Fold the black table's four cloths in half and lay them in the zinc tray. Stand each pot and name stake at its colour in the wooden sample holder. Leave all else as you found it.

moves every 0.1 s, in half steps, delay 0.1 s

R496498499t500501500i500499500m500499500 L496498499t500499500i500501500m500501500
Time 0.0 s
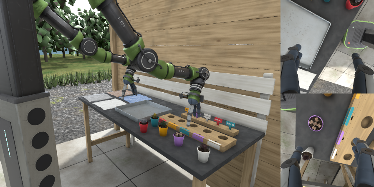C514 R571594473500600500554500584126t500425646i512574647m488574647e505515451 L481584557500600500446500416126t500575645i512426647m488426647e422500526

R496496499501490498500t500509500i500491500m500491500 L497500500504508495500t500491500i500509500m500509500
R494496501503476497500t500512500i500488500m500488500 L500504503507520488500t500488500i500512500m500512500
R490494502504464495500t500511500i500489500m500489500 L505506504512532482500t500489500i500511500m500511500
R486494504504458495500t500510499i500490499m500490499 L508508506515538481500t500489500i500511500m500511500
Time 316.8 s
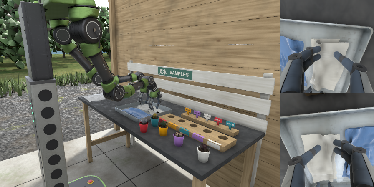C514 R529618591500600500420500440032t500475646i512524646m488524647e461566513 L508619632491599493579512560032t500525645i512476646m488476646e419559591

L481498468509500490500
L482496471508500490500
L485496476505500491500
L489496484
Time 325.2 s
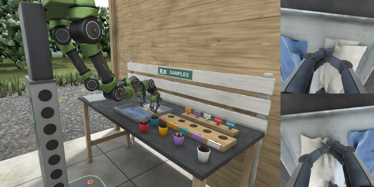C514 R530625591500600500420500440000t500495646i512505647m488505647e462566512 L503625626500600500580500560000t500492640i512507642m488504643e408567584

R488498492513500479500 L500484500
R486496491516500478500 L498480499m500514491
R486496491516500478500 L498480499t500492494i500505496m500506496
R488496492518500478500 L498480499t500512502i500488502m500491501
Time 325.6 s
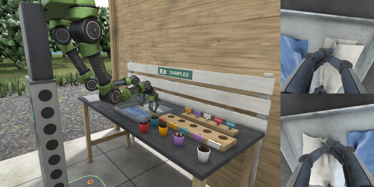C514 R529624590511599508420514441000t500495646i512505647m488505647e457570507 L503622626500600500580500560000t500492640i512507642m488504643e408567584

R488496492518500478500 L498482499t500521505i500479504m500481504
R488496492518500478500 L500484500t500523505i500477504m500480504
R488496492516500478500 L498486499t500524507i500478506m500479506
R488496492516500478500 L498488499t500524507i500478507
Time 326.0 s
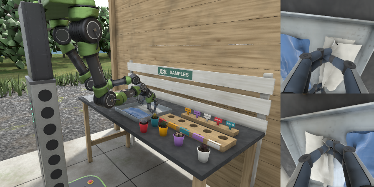C514 R527624589524596518423529443000t500495646i512505647m488505647e450573500 L503620626500600500580500560000t500496638i512503639m488501640e408567584

R489496490516500478500 L498490499i500478508m500480507
R489498490515500480500 L498492499m500482506
R492498493511500485500
hold
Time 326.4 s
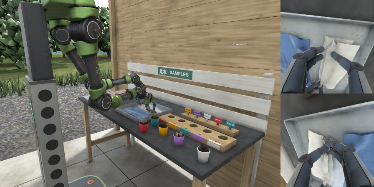C514 R526623588535590526428544447000t500495646i512505647m488505647e445575493 L503618626500600500580500560018t500518645i512483647m488482647e409567584

Li500499500
Lm500501500
Lm500501500
hold
R498498499t500529481i500478488m500477487 L499496497t500499501i500501500
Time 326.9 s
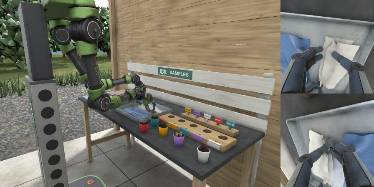C514 R526623588537589527429546447000t500495646i512505647m488505647e444575492 L503618626500600500580500560021t500520645i512481647m488482647e409567584

Rt500513491i500491494m500491494 L499492497
R498498499502498501500t500493498i500507498m500507498 L499488497
Rt500486500i500512500m500513500 L499486497502502501500
Rt500484500i500513500m500514500 L498486499
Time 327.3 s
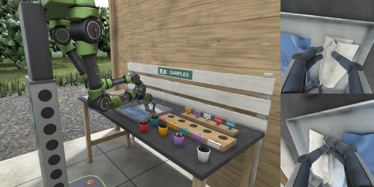C514 R525623588537589528429546447000t500493644i512508645m488508646e444575492 L503617626500600500580500560020t500519646i512482647m488482647e409567584

R498498499500500500500t500489501i500509501m500510501 L498486499
R496498499497500501500t500497500i500503500m500503500 L498486499
R495498496496500505500 L498486499
R493498496493500508500 L498488499
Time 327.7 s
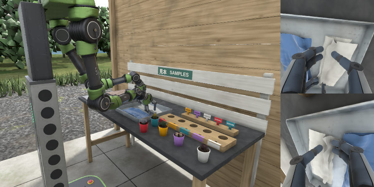C514 R525623588536589527429546447021t500480645i512518646m488519646e444575492 L503615626500600501581500559020t500519646i512482647m488482647e409567584

R492500493492500510500 L498488499
R490500492492500512500 L498488499
R490500492492500512500 L498486499
R489498494492500510500 L499486497
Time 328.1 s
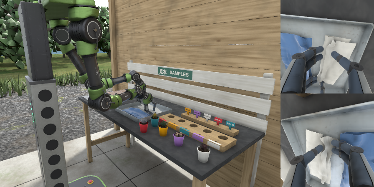C514 R524623587531592524426539445021t500481645i512518646m488518646e444575492 L503613626500600501581500559020t500519646i512482647m488482647e409567584

R489498494492500510500 L499486497
R490500492492500510500 L499486497
R490500492490500511500 L498486499
R492490493492500512500 L500482500
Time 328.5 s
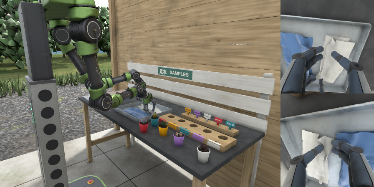C514 R522624585525595519424532443020t500481645i512518646m488518646e445575494 L503611626500600501581500559020t500519646i512482647m488482647e409566584

R491470495492500510500 L500476500
R494454494492500510500 L501470498
R493444496492500510500 L501466498
R497442497492500510500 L499464496
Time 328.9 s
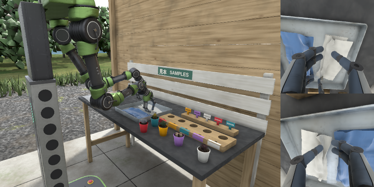C514 R521619584519597515422524442020t500481645i512518646m488518646e446574495 L504607626500600501581500559020t500519646i512482647m488482647e410566584

R504442501492500510500 L501464498
R510442508493500508500t500491500i500509500m500509500 L501464498t500507500i500492500m500493500
R515444511493500508500t500482500i500518500m500518500 L501464498t500516500i500484500m500484500
R519444513493500508500t500479500i500521500m500521500 L501466498t500522500i500478500m500478500
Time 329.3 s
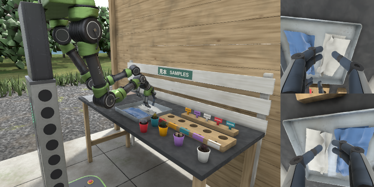C514 R522609585514599511421517441029t500476645i512522646m488522646e450573499 L504601626500600501581500559026t500522646i512479647m488479647e411566584

R519444513492500510500t500485500 L499464497
R519446513492500510500 L501464498
R519446513492500510500 L501464496
R519444513493500508500 L501464496
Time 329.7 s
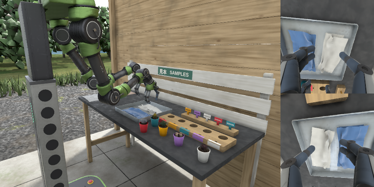C514 R525600587508599506420510441064t500459645i512540646m488540646e455570506 L504595626500600501581500559064t500541646i512460647m488460647e412565585

R519444513493500508500m500501500 L499464496
R519444513493500508500 L499466497
R518446514492500510500 L501464498
R515454511 L501470498
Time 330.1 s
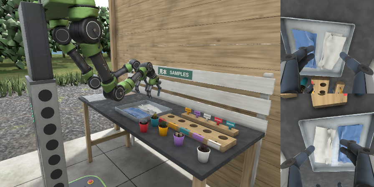C514 R529591589503600502420503440065t500458645i512540646m488540646e462566513 L504590625500600501581500559065t500542646i512459647m488459647e414564585

R508472507496500505500
hold
hold
R499498497
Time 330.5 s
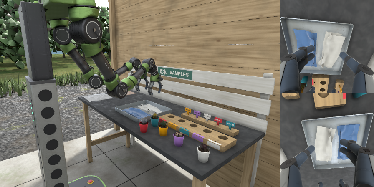C514 R530587591500600500420500440065t500458645i512540646m488541646e466563518 L505587625500600501581500559065t500542646i512459647m488459647e415563586

hold
B500501500
B500504500
R498498499 B500510500
B499516500
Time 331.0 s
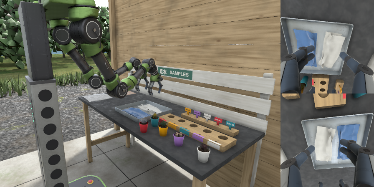C514 R530587591500600500420500440065t500458645i512540646m488541646e465563518 L505587625500600501581500559065t500542646i512459647m488459647e415563586

B499523500
L494498504499500497500 B499530500
L495498503 B499537499
B498543499
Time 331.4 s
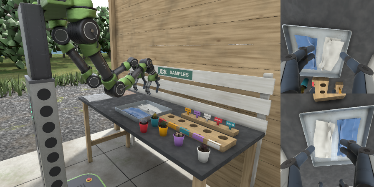C514 R524587598499600500420500440065t500458645i512540646m488541646e460563525 L499587632500600501581500559065t500542646i512459647m488459647e409563593

B498548499
B498553499
B498558499
B498562500
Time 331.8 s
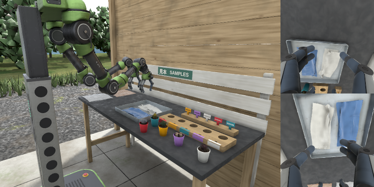C514 R512587613500600500420500441065t500458645i512540646m488541646e447563541 L487587648500600501581499559065t500542646i512459647m488459647e397563609

B498565500
B498568499
B498570499
B497572499
